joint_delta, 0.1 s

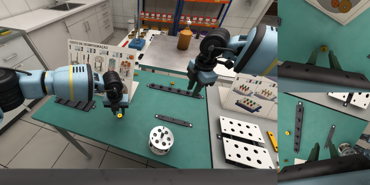R joints 109 44 -96 100 -86 88 -47, 479 -231 190, 0 -1 -100, -98 -20 0, 30. L joints 97 25 -105 93 -96 72 -113, 465 102 40, 0 0 -100, -3 -100 0, 34. Torso joints 497. Base. Head 0 47. Camera 120 0 561, 68 0 -73, 0 -100 0

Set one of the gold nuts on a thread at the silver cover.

L494498496494495493446500 B500500500
